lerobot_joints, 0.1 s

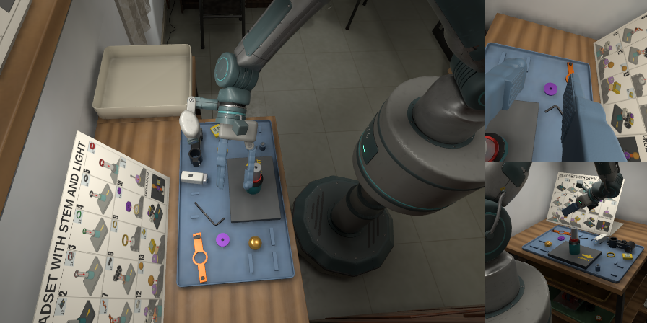R joints -11 44 104 74 58 33, 546 305 190, -8 82 -57, 99 14 6, 44. Torso joints 263. Camera 464 571 801, 8 -48 -88, -98 -22 3
{"j1.pos": -10.8, "j2.pos": 44.3, "j3.pos": 104.1, "j4.pos": 74.0, "j5.pos": 58.2, "j6.pos": 33.2, "grip.pos": 49, "t1.pos": 263.2}

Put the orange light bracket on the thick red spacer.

{"j1.pos": -16.0, "j2.pos": 47.3, "j3.pos": 99.7, "j4.pos": 79.2, "j5.pos": 54.3, "j6.pos": 35.9, "grip.pos": 49, "t1.pos": 263.2}
